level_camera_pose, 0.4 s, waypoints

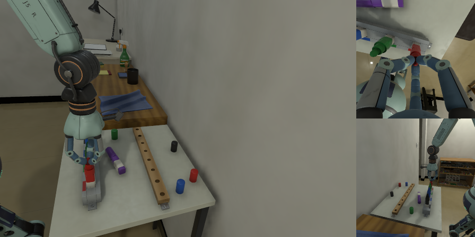R -206 385 450, 0 100 0, 11 0 -99, 6, tips 0 -11 145, 9 5 146, -10 6 145. Base. Camera 519, 5 46 89, 99 -11 0
R449596363500600500511500401006t500500500i500500500m500500500 B500500500

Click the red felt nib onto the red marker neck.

R449595363500600500512500401010t500497500i503502500m497502500
